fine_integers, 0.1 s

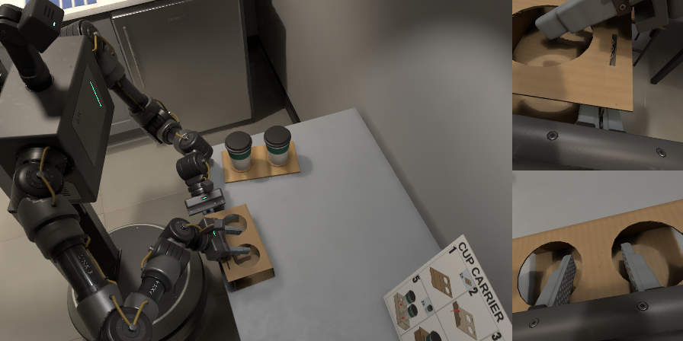R 494 -225 854, 73 25 -63, 32 -95 0, 55. L 417 -174 816, 27 -81 -52, -95 -32 0, 1. Camera 594 -930 2081, -3 61 -79, 100 -3 -7
49351,-22503,85383,-26825,-4357,-12697,5532,41746,-17397,81619,18895,-13618,10692,127

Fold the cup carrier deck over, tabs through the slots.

49488,-22616,85527,-25678,-4151,-14457,5488,41891,-17274,81030,19083,-13623,10557,0
